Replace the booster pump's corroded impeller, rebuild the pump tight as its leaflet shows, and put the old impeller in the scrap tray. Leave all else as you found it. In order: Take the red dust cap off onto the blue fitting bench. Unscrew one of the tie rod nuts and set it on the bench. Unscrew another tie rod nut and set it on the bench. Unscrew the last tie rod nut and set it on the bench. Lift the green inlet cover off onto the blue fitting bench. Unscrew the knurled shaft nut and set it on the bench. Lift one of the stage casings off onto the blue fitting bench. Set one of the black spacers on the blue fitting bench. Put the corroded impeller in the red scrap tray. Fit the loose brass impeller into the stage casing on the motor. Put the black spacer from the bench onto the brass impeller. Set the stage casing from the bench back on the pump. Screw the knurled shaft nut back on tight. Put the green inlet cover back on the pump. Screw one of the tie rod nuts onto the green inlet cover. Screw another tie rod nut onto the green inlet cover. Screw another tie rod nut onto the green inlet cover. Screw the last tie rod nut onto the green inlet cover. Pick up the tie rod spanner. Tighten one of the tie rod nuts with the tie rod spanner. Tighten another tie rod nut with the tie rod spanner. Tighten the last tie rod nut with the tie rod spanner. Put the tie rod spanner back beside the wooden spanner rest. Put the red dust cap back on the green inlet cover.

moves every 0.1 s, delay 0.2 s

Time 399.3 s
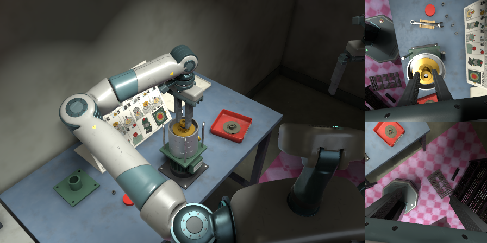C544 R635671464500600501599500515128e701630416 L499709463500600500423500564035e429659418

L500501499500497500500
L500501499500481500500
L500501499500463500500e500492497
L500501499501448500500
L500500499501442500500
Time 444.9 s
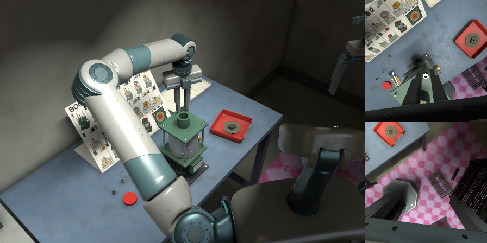C544 R635671464500600501599500515128e701630416 L498709481500600500574500567021e446627415

L499501499500449500500
hold
hold
L500501499501497500500
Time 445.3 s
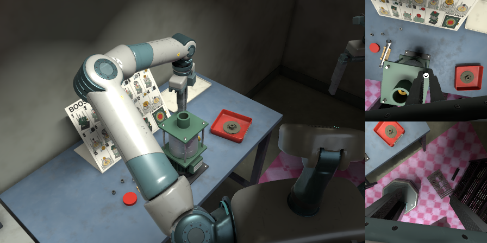C544 R635671464500600501599500515128e701630416 L498709481500600500522500598013e447625415

L500501499501519500500
L500501499501544500500
L500501499500566500500
L500501499500578500500
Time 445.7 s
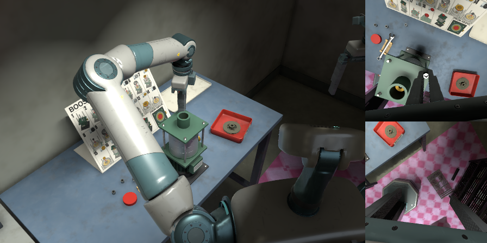C544 R635671464500600501599500515128e701630416 L498709481500600500526500597012e446627415

L500501499500584500500e488524507
L500501499500586500500
L500501499500586500500
L500501499500586500500e491522507
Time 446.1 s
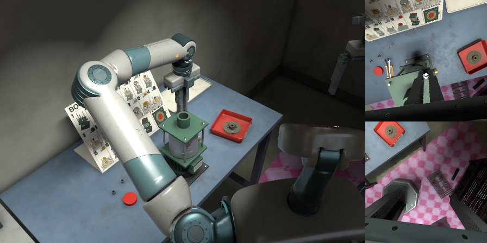C544 R635671464500600501599500515128e701630416 L498709481500600500587500550012e442634417

L500501499500585500500
L500501499500584500500
L500501499500584500500e495518506
L500501499500583500500
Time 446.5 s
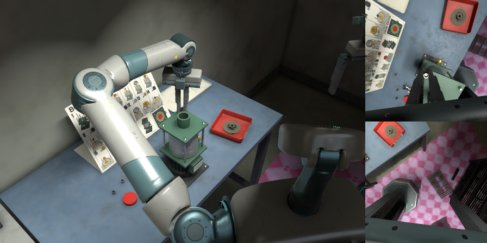C544 R635671464500600501599500515128e701630416 L498709481500600500593500464012e439640419

L500501499500583500500
L500501499500582500500e496516505
L500501499500582500500
L500501499500582500500
